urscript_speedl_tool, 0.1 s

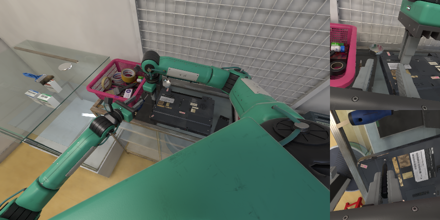R -56 510 452, 0 100 0, 41 0 91, 9. L -141 491 413, 54 17 82, 84 0 -55, 40. Camera 643, 0 81 58, 100 0 0

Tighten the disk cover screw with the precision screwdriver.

speedl(in_tool([0.000, 0.000, 0.000, 0.00, 0.00, 0.00]), a=5) # right
rq_move(255) # right
speedl(in_tool([0.000, 0.000, 0.000, 0.00, 0.00, 0.00]), a=5) # left
rq_move(163) # left
